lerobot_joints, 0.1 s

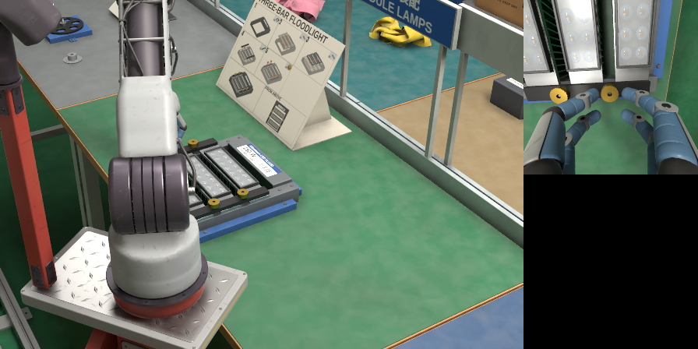R joints -29 52 90 0 38 -113, 781 303 78, 0 0 -100, -79 61 0, 31, tips 18 -23 146, 18 24 147, -18 23 147, -18 -23 147. Torso joints 488. Base. Camera -666 -590 1128, 76 33 -56, 40 -92 0
{"j1.pos": -29.3, "j2.pos": 51.6, "j3.pos": 90.3, "j4.pos": -0.1, "j5.pos": 38.3, "j6.pos": -113.2, "grip.pos": 25, "thumb_x.pos": 18.4, "thumb_y.pos": -23.2, "thumb_z.pos": 146.5, "index_x.pos": 18.4, "index_y.pos": 23.7, "index_z.pos": 146.6, "middle_x.pos": -18.4, "middle_y.pos": 23.1, "middle_z.pos": 146.8, "ring_x.pos": -18.4, "ring_y.pos": -23.3, "ring_z.pos": 146.7, "t1.pos": 488.3, "forward.pos": 0.0, "left.pos": 0.0, "turn_left.pos": 0.0}

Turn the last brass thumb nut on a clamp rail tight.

{"j1.pos": -29.9, "j2.pos": 51.1, "j3.pos": 91.8, "j4.pos": 0.0, "j5.pos": 37.3, "j6.pos": -144.4, "grip.pos": 24, "thumb_x.pos": 18.4, "thumb_y.pos": -23.1, "thumb_z.pos": 146.5, "index_x.pos": 18.4, "index_y.pos": 22.7, "index_z.pos": 146.6, "middle_x.pos": -18.4, "middle_y.pos": 22.3, "middle_z.pos": 146.2, "ring_x.pos": -18.4, "ring_y.pos": -23.1, "ring_z.pos": 146.4, "t1.pos": 488.3, "forward.pos": 0.0, "left.pos": 0.0, "turn_left.pos": 0.0}
